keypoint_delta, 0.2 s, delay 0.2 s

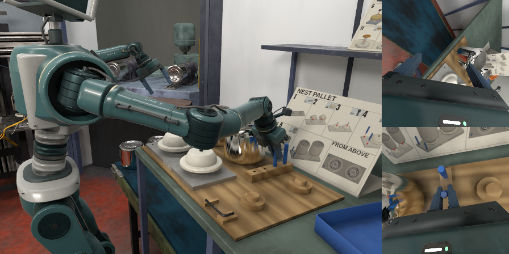R 298 412 958, 41 87 27, 55 0 -84, 13. L -145 264 1420, 53 85 -3, 78 -49 -39, 110. Base. Camera 497, 0 31 95, 100 0 0

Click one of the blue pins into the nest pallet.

R499479500507500488493500510 B500500500
